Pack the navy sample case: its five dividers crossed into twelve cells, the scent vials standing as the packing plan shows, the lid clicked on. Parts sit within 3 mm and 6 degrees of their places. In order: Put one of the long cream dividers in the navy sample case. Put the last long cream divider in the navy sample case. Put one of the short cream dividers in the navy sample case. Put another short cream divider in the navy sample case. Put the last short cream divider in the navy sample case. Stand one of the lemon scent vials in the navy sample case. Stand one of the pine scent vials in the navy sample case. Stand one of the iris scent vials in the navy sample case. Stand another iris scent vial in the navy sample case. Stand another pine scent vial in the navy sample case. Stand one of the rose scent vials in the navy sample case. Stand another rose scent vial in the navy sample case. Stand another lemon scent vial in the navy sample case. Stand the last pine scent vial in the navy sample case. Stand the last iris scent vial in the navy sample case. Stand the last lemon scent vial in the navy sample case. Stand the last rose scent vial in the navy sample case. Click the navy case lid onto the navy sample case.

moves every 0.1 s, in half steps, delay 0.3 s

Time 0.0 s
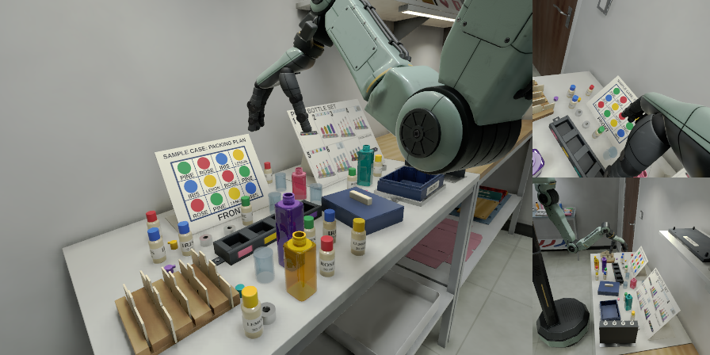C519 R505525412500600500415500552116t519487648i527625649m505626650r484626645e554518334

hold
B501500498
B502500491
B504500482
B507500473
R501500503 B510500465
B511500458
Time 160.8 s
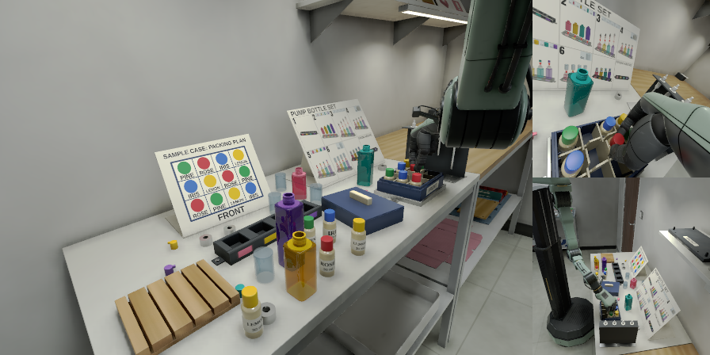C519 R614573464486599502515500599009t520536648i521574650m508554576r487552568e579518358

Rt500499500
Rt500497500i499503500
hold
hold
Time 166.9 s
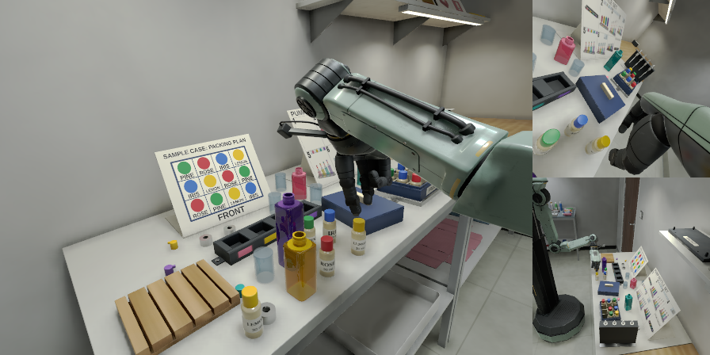C519 R544565381510599491568500573020t519529648i520583650m508553589r487548580e567525291

hold
R496510508
R495520515
R496526512
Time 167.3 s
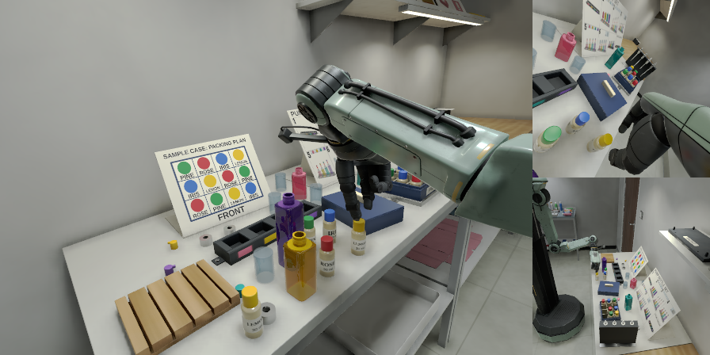C519 R544565381510599490568500573020t519529648i520583650m508553589r487548580e568525291

R496526508
R499526503
R502522499
R501514497
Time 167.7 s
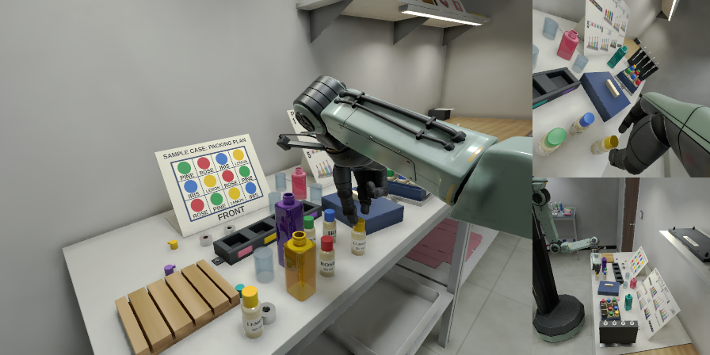C519 R543571383510599490568500573020t519529648i520583650m508553589r487548580e567525292

R502504499
hold
hold
Rt500501500
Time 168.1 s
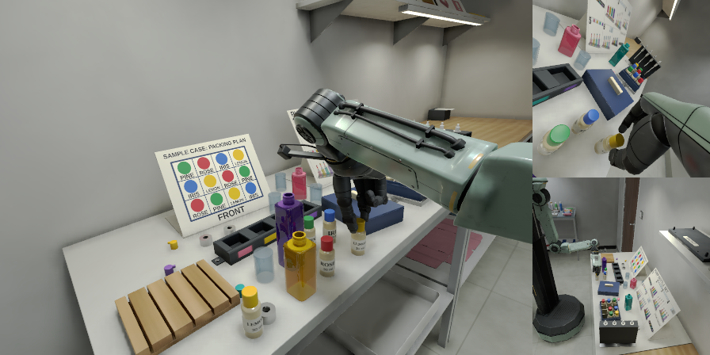C519 R544573383510599490568500573020t519529648i520583650m508553589r487548580e567525292

Rt500504500i500496500
hold
Rt500504500
Rt500503500i500496500
Rt500503500
Rt500503500i500496500
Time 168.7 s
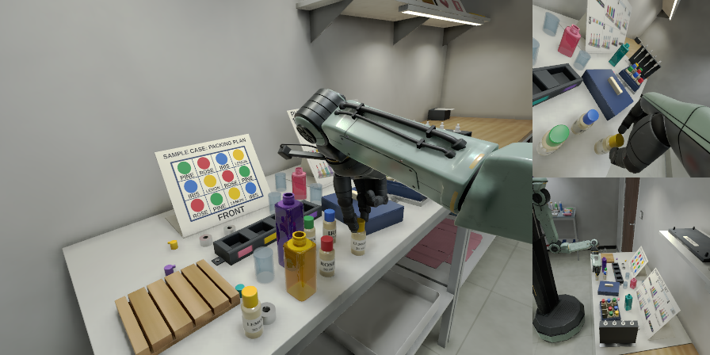C519 R544573383510599490568500573015t519533648i520580650m508553589r487548580e567525292

Rt500503500i501496500
Rt500501500i501496500
Rt500502499i500498499
Rt501507498i501494498m500500497r500501497
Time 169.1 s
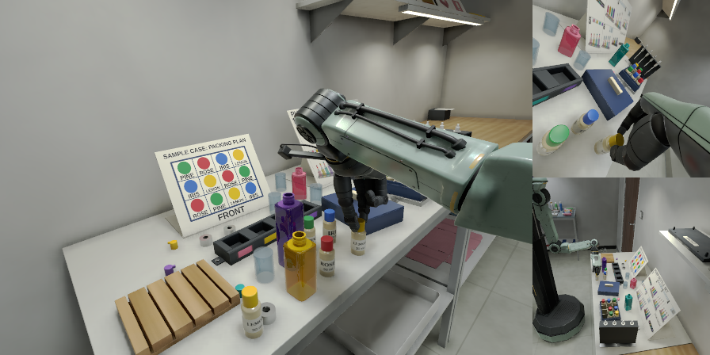C519 R544573383510599490568500573010t520536649i521576650m508553589r487548580e567525292

Rt501512497i501490497m500500496r500500496
R500496500t501512497i501489497
R500480500m500500496r500500497
R503460501i502489497m500500496r500500497
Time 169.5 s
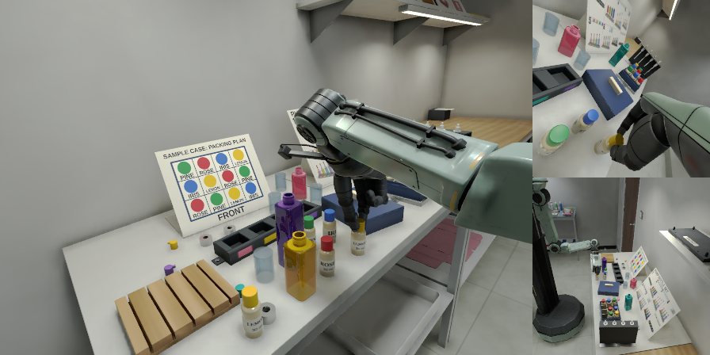C519 R544573383510599490568500573009t520537648i521575650m508553588r487549578e567525292

R517450513500496500500m500500496r500500497
R537450527499494498500m500500496r500501497
R561452544499494498500m500500496r500501497
R574456556500492500500
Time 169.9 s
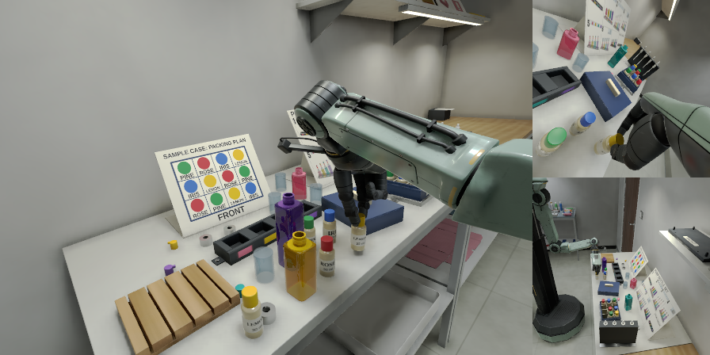C519 R544567383510599491567500574008t520537648i521574650m508553583r487548574e567525292

R577464566500490500500m500500497r500501497
R577470572502490499500
R576474575501492497500
R574476575501492497500m500501499r499502499
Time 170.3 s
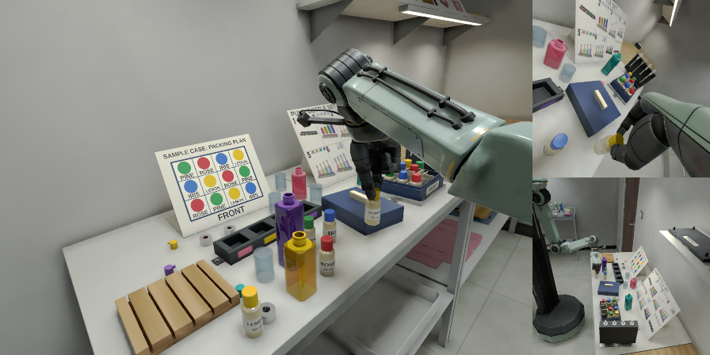C519 R558557394510599491563501578008t520537648i521574650m508553578r487549570e567524298

R575478577502490499500
R575480577502490499500
R575480577502490499500
R575480577502490499500
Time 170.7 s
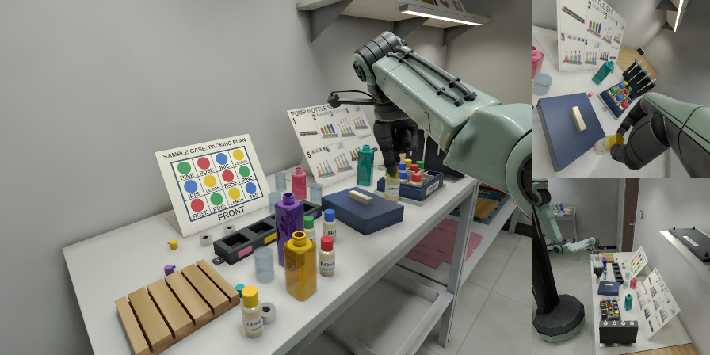C519 R575552410511599491557501582008t520537648i521574650m508554576r486551568e569522310

R574480575502490499500
R575480577502490499500
R575484577502490499500
R573492578504492499500
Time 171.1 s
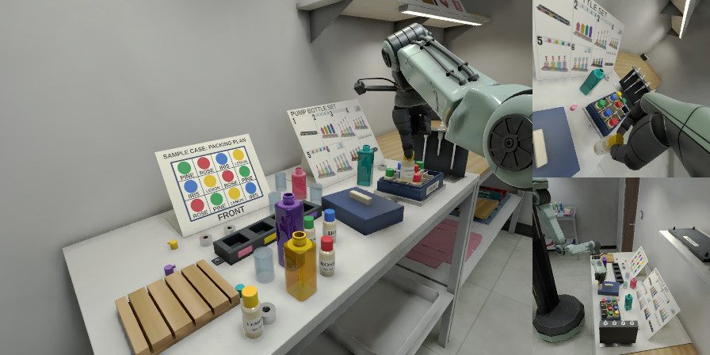C519 R591547427512599492551501586008t520537648i521574650m508554576r486552568e574517324

R573500578504492499500
R570508575502490499500
R556518561503492501500
R539526543503494501500
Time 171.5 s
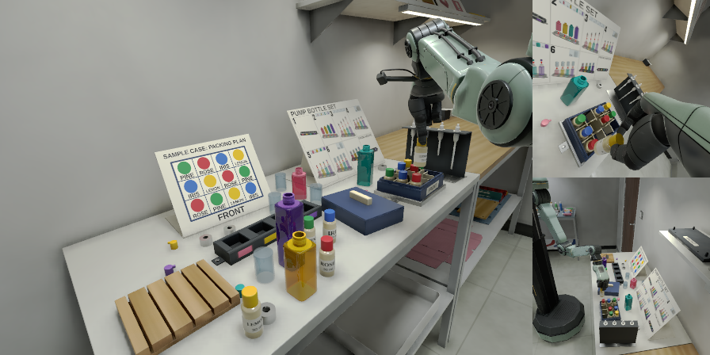C519 R608545444513599493545501589008t520537648i521574650m508554576r486552568e581508339

R521536522t502512497
R503540508
R496528499504500499500
hold
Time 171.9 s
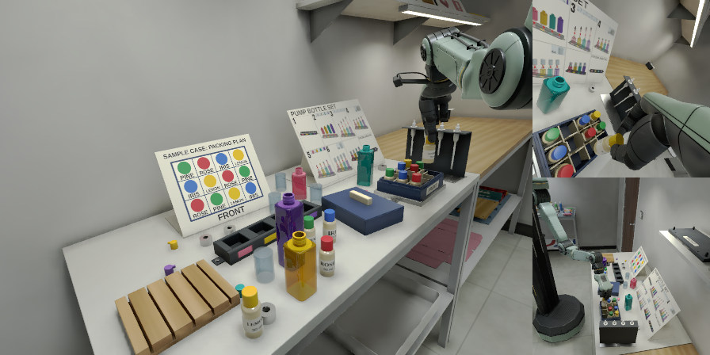C519 R620550457512599493540502592008t520537648i521574650m508554576r486552568e587501347

hold
hold
hold
R500500500
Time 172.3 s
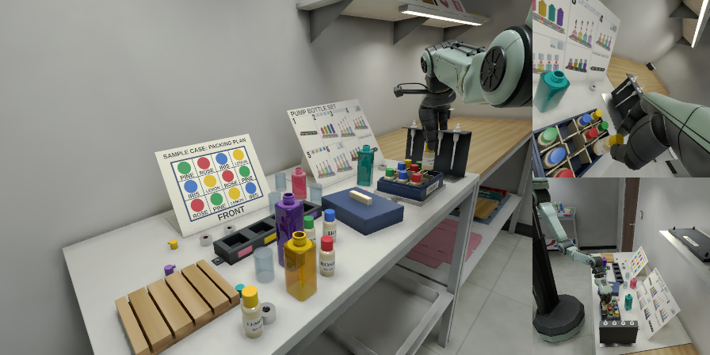C519 R619554457513599494540500592008t520538648i521575650m508554576r486552568e587502346

R502506499
R504520499501500497500
R504534499501500496500
R501548497
R500554500
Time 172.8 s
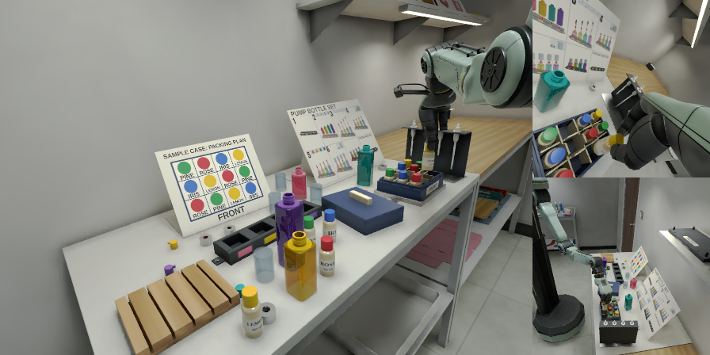C519 R620556457513599495540499592008t520538648i521575650m508554576r486552568e586503346

R498554501
R498546501
R499536498
R499522498
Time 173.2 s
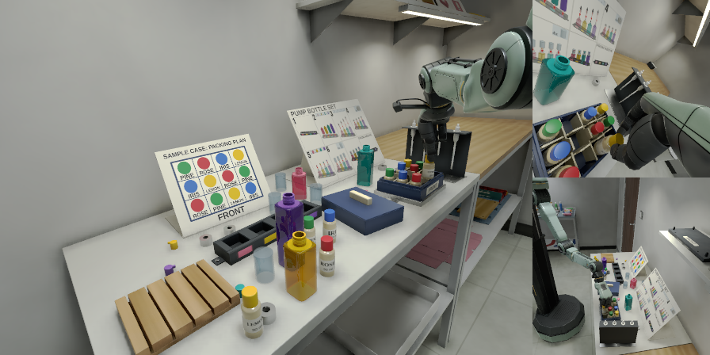C519 R620566457515599494540500592008t520538648i521575650m508554576r486552568e586502346

hold
hold
Rt502508498i501492498
Rt501503499i500497499
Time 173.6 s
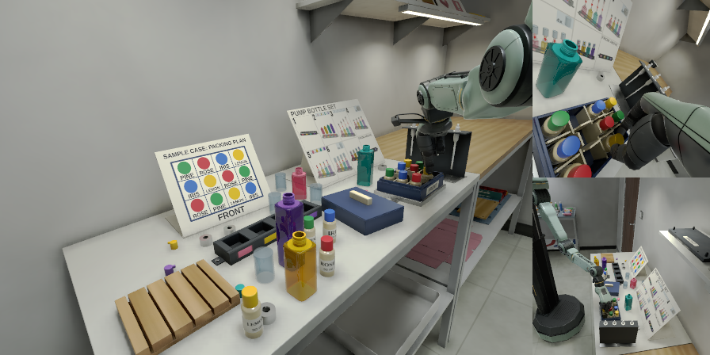C519 R620572457515599495540499592008t520538648i521575650m508554576r486552568e586502347

Rt500499500i500501500
hold
R500502500t500499500i500501500
Rt500499500
Rt500497500i500502500
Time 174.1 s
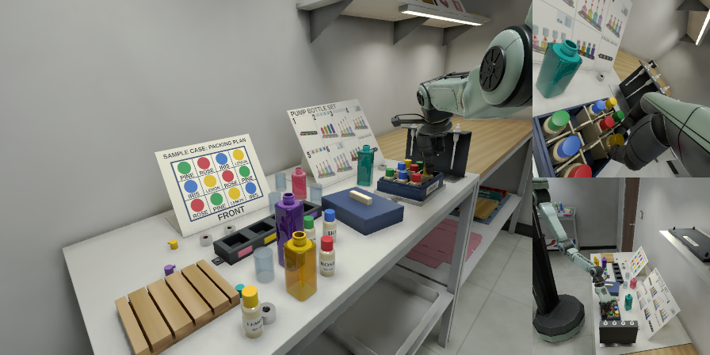C519 R620573456515599495540499592011t520536648i521576650m508554576r486552568e586502347

Rt500498500i500502500
Rm500500501r500499501
Rt500499500i499501500m500499506r500498505
R500496500i499501500m500500507r501497508
R500480500r501498508
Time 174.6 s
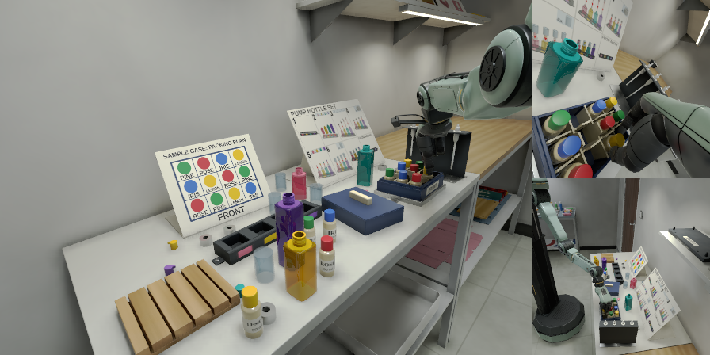C519 R620573456515599495540499592014t519534648i521579650m508554577r486551568e586502347

R497462499i500501500m500502504r500499506
R485454488501494502500m500500503r500500504
R469456473501488504500t500499500r500500502
R445466458502480506500m500500502
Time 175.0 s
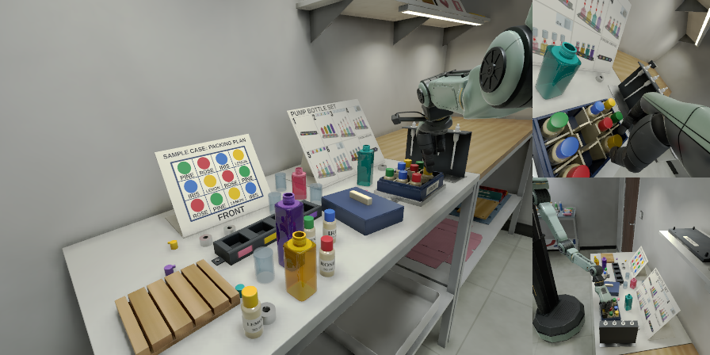C519 R620568456515599495540499592015t519533648i520580650m508554583r487549577e586503346

R424478449500472506500m500500502
R416488443498468507500
R413492442499468509500m500499502
R414496444499468509500
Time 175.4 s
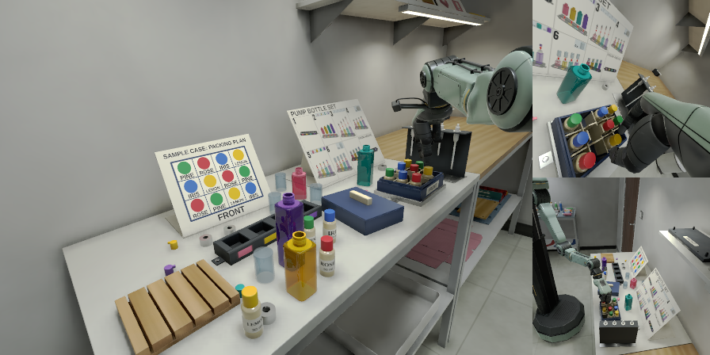C519 R608561448512599498526498597016t519532648i521581650m508554586r487549579e583511334

R414498444499468509500
R412498445499468509500m499499502
R411498443497466510500
R413498442497466510500m500500501
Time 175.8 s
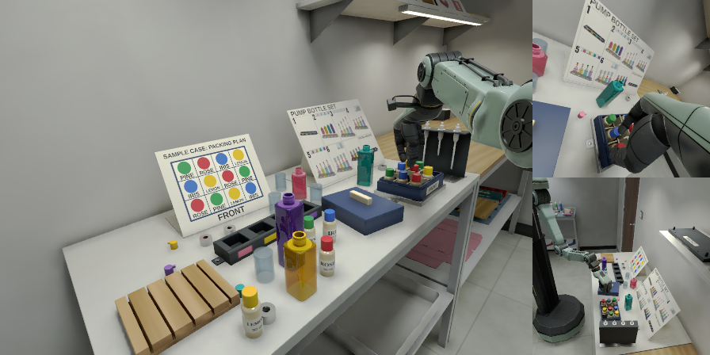C519 R587559434506600501499499600016t519532648i521581650m508553588r487549579e578518321

R412500445497468510500
R412500445495468510500
R412498445495468508500
R412498445496468508500
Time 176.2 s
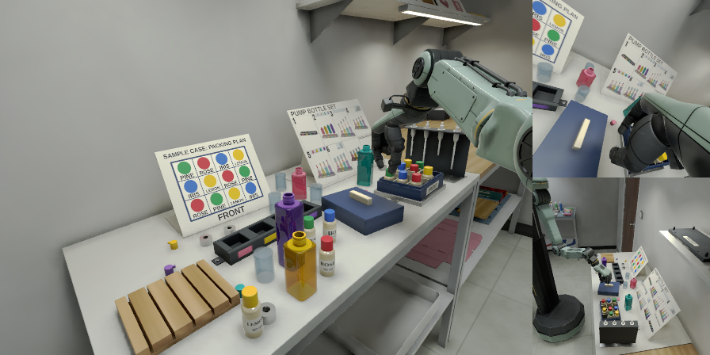C519 R570559423501600501477499597016t519532648i521581650m508552589r487549579e575522311

R412500445495468508500
R412500445495468508500
R412500445495468508500
R413502447495468508500
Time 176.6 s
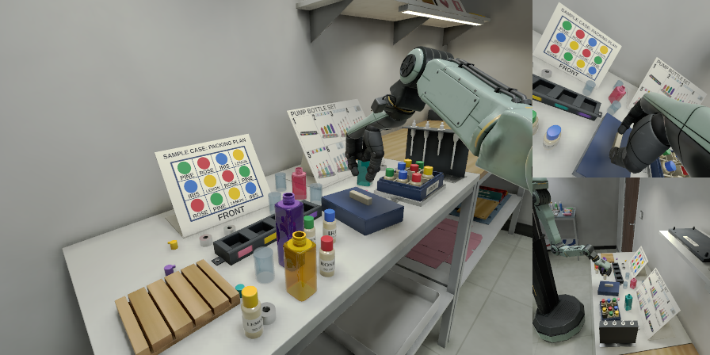C519 R548558410496600498452500588016t519532648i521581650m508553589r487549579e573523304

R414506446492468507500
R423514451494472506500
R436522459496478506500
R461532474497486503500
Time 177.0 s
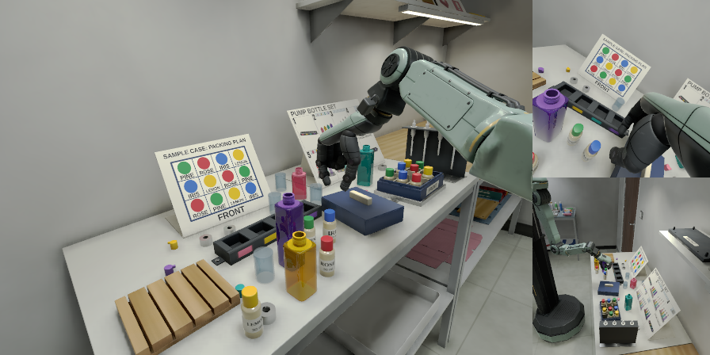C519 R531558399493599493434500576016t519532648i521581650m508553589r487549579e570524301

R483536487497494503500
R495524498
hold
R500500500
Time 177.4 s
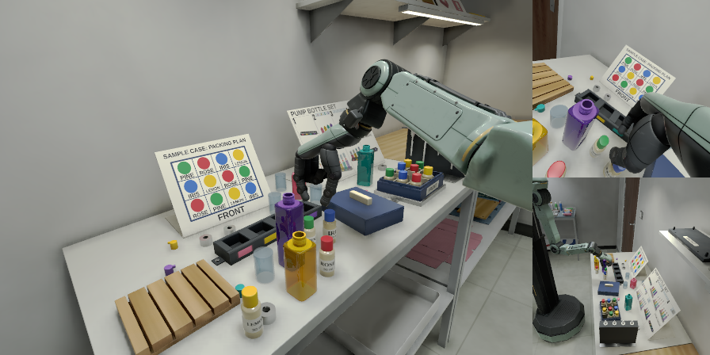C519 R521565392491599490426500568016t519532648i521581650m508553589r487549579e570524299

hold
R499500498t500497500i499502500
R492508495i499503500
R486516490
R485522488
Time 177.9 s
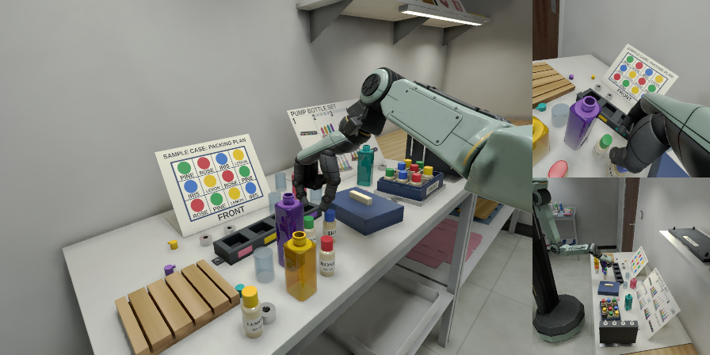C519 R521566392491599490426500568016t519532648i521581650m508553589r487549579e570524299

R488524490
R494524494
R497522497
R499514498
